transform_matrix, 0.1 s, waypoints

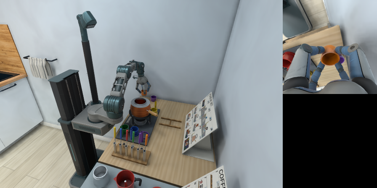R 286 474 957, 17 2 -99, 88 44 16, 52, tips 0 -35 157, 36 0 157, 0 36 157, -34 0 157. Base. Camera 656 -794 1671, -26 83 -49, 95 30 0
matrix: -0.438 0.883 0.168 0.286 0.897 0.441 0.023 0.474 -0.054 0.161 -0.985 0.957; gripper: 0.052; thumb: 0.000 -0.035 0.157; index: 0.036 0.000 0.157; middle: 0.000 0.036 0.157; ring: -0.034 0.000 0.157
base: 0.000 0.000 0.000

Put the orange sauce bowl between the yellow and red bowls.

matrix: -0.357 0.919 0.167 0.287 0.933 0.361 0.009 0.463 -0.052 0.159 -0.986 0.971; gripper: 0.037; thumb: 0.000 -0.025 0.154; index: 0.021 0.000 0.152; middle: 0.000 0.021 0.151; ring: -0.018 0.000 0.152
